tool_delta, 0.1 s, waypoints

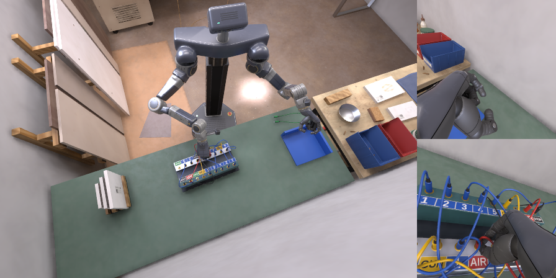R 16 1195 331, 22 97 -2, -5 -1 -100, 0, tips 14 39 124, 16 54 125, 7 44 67, -10 42 60, -22 41 54. L 553 958 387, -17 64 -75, -98 0 22, 14, tips 17 -26 107, 18 -68 108, 7 -44 74, -10 -40 66, -22 -39 60. Base. Camera 2131, 1 94 35, 100 -1 0

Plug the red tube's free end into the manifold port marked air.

R506500492502501500501t501505499i501493497m500500500r500500500l501500498 L499498500500501501501t501501500i500500500m500500500r500500500l500499499 B501499500
